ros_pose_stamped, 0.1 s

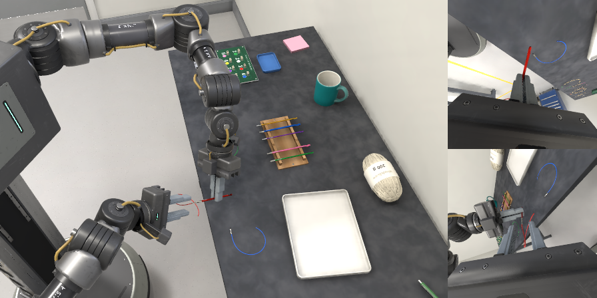R 504 146 164, 35 74 -57, 11 -64 -76, 28. L 545 239 102, 14 -49 -86, 93 -22 28, 3. Camera 857 -299 1081, -29 55 -78, 90 44 -3
right_pose: {position: {x: 0.5042, y: 0.1460, z: 0.1642}, orientation: {x: -0.886, y: 0.024, z: -0.184, w: 0.425}}
right_gripper: {position: 0.0281}
left_pose: {position: {x: 0.5447, y: 0.2390, z: 0.1024}, orientation: {x: 0.776, y: 0.573, z: -0.092, w: 0.247}}
left_gripper: {position: 0.0034}

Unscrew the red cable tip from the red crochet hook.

right_pose: {position: {x: 0.5100, y: 0.1594, z: 0.1550}, orientation: {x: -0.883, y: 0.077, z: -0.160, w: 0.434}}
left_pose: {position: {x: 0.5446, y: 0.2393, z: 0.1025}, orientation: {x: 0.776, y: 0.573, z: -0.092, w: 0.247}}
left_gripper: {position: 0.0002}
